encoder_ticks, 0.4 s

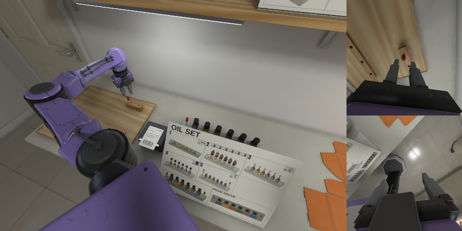R joints 162 76 57 130 0 -140 109, 310 -279 1242, 0 0 -100, 0 -100 0, 94. L joints 93 110 80 80 -58 -101 -87, 270 718 985, 0 -1 -100, 100 4 0, 30. Torso joints 827. Base. Head 53 50. Camera 96 62 1539, 39 51 -77, 80 -60 0
3892,2916,2699,3530,2052,461,3288,94,3111,3303,2960,2959,1386,903,1057,30,827,0,0,2048,2652,2616

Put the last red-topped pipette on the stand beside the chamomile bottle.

3893,2916,2699,3530,2053,460,3289,94,3113,3279,2857,2920,1352,1037,983,30,827,0,0,2048,2651,2616
